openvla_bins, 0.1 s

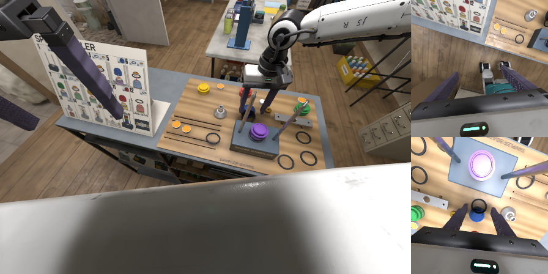R 179 -106 528, 0 50 87, -100 -7 4, 70. L -220 -36 226, 0 50 87, 99 -14 9, 128. Base. Head -6 60. Camera 486, 0 -50 -87

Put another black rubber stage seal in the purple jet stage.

128 128 129 127 128 129 139 128 128 128 128 128 128 255 128 128 128 128 128
